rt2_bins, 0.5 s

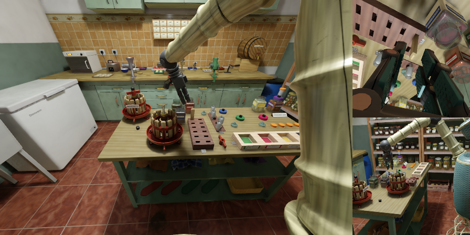R 761 -164 203, 2 -39 -92, 100 6 0, 27. Base. Head -9 33. Camera 138 -14 488, 83 -13 -54, -16 -99 0

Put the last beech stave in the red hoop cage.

0 138 81 87 89 126 96 193 128 128 128 128 128
